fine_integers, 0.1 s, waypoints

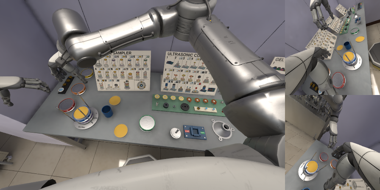R 496 241 1148, 1 1 -100, 36 93 2, 93, tips 10 -3 134, 25 105 136, 7 106 135, -11 106 132. L 499 479 1057, -1 0 -100, -46 89 0, 104, tips 7 24 126, 25 -129 124, 7 -129 125, -12 -129 121. Base. Camera 127 -7 1483, 58 -10 -81, -16 -99 0
49617,24068,114811,5689,30773,234,9256,975,-337,13396,2536,10510,13552,659,10567,13549,-1138,10573,13168,49860,47850,105693,7340,-30488,-48,10370,711,2409,12610,2494,-12863,12441,683,-12887,12531,-1174,-12913,12059,0,0,0

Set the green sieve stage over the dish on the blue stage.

50170,20866,115127,5177,30989,240,9273,971,-418,13385,2533,10498,13549,656,10579,13550,-1143,10584,13167,50238,44692,105239,7853,-30374,48,10369,698,2663,12482,2490,-12868,12436,678,-12889,12491,-1170,-12917,12053,28,97,0
